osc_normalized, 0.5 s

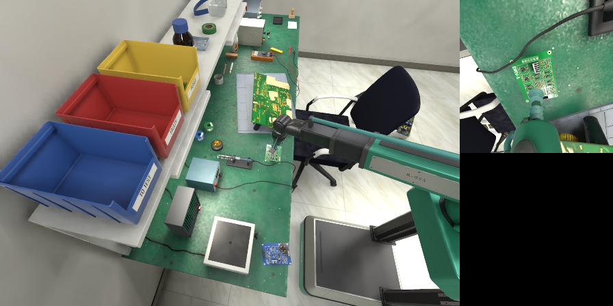R 604 -320 48, 1 0 -100, 100 0 1, 40. Camera 693 328 927, 13 -55 -83, -98 -20 -1

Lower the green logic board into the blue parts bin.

[0.003, 0.000, -0.111, 0.001, 0.013, 0.001, -1.00]
